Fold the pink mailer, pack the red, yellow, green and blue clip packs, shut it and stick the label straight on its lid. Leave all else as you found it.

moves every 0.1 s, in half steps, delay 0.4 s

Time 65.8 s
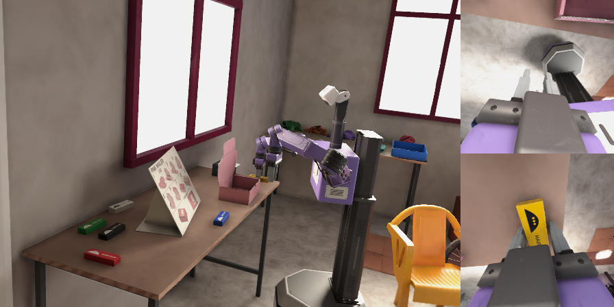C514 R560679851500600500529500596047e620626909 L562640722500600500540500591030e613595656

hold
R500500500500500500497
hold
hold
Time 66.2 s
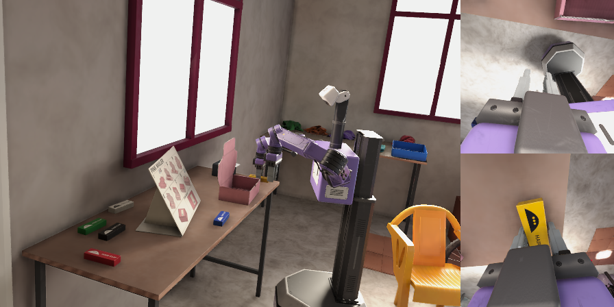C514 R560679851500600500529500596041e620626909 L562640722500600500540500591030e613595656

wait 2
R500476500 L460518473502522501540
R498454493e491492498 L421534448503546502540
R488438453e456488482 L396548429505570504540
R477436408e418482463 L391550425505580506517
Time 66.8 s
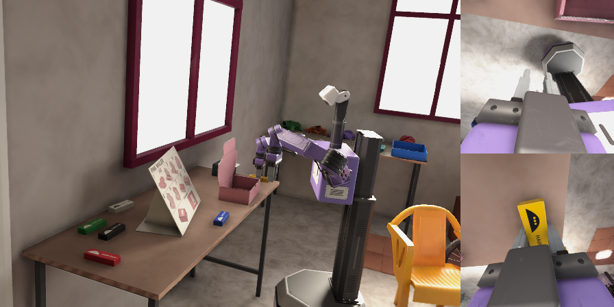C514 R560679851500600500529500596039e620626909 L562640722500600500540500591030e613595656

R469438374e387470437 L397548430504586508500
R465438361502498501500e381462423 L401546433501586508500
R464438358e384454408 L404546435498588506500
R463434360502498501500e394448398 L402542434496588505500
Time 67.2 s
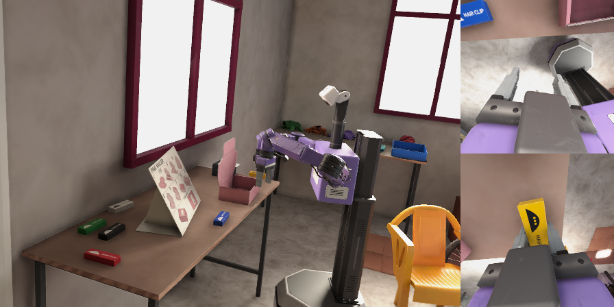C514 R559672847500600500529500596039e618625908 L550645714499600502563499578080e610600655

R459432362e406446389 L397542430496588502500
R453436362e418450383 L393542427494586501500
R446452362497498500500e425464373 L389540424493578500500
R439476361e435480371 L394536428493566500500
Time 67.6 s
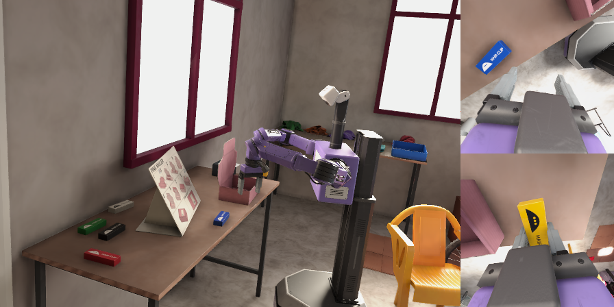C514 R552660822500600502529499596039e595617892 L532653702498600504594501533080e604606656

R437506367e443502372 L419528444494546501500
R441530383e455518384 L448518466497528500500
R457534415e471522416 L475506484499514502500
R473524450e484520451 L489500494
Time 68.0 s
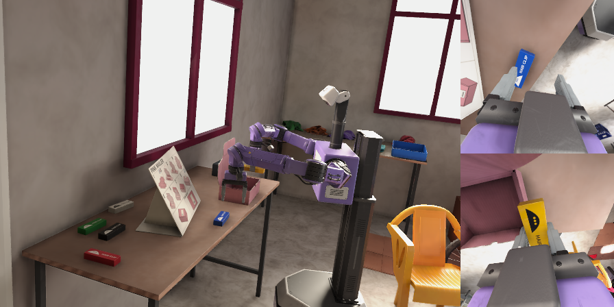C514 R544651799501600502528498596039e581610872 L514660690501600501599500488080e593608662

R487512478e494512481
hold
hold
hold
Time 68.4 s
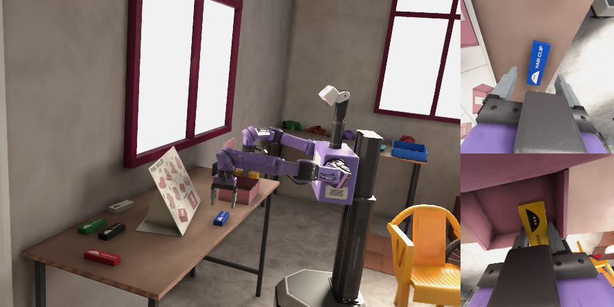C514 R536655783501600501528498596039e576611857 L507663685501600500597499476080e589609666

hold
R485516504
R472534507500502500500
R472558507
R485576504e496546505
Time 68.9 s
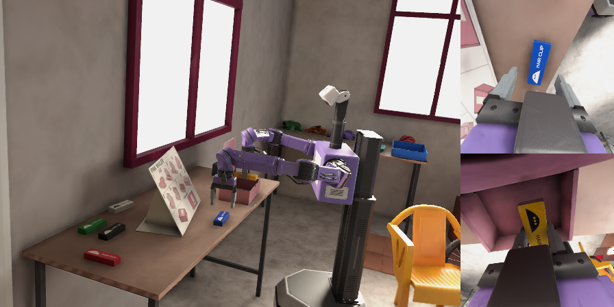C514 R535656782500600501528499596039e575613854 L507662685500600500597500475080e588609666

R496586502e497556508
R502586501499500502500e497558508
R502570501
R500550500500500500515
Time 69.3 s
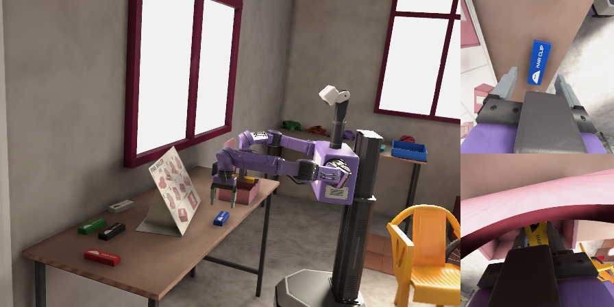C514 R531664782500600501528499596039e574617854 L507662685500600500597500475080e589609666

R500528500500500500500
R500512500
hold
hold
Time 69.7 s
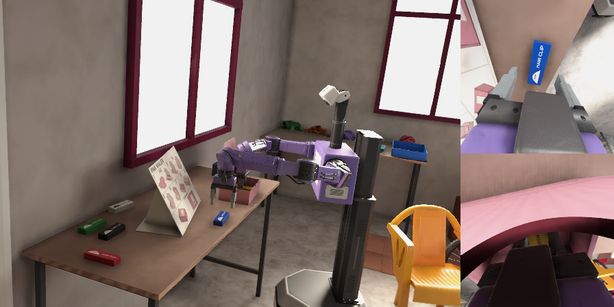C514 R531676783500600500528500596055e574625855 L507662685500600500597500475080e588609666

hold
R500476500 L502534501500502500497
R500450503 L500566503
R504410508500496500500e504450505 L500582503500502500497
R510384517502490501500e509436514 L502574501
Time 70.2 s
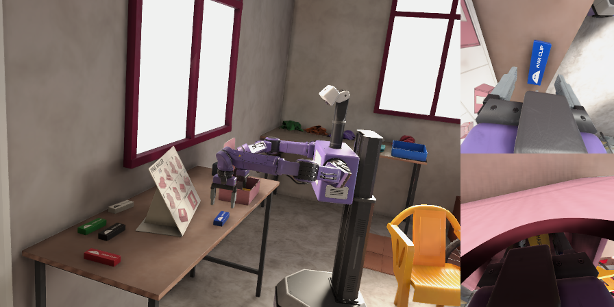C514 R531678782500600500528500596054e574626855 L507662685500600500597500475080e588609666

R526376542502482501500e517434538 L502554501499502502497
R544388571503474502500e526440565 L502538501
R561416599504468501500e539460597 L500522500500500500497
R571440619504464501500e549478612
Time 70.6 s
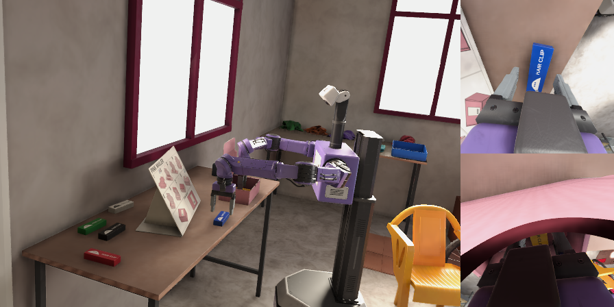C514 R531669783500600500528500596054e574622855 L507672686501600500597499474074e588612665

R575462629506462499500e560492620 L500502500500500500497
R577472633504462498500e571502621
R579478635502462497500e582506617 L502500501500500500497
R580478633499464494500e595510614
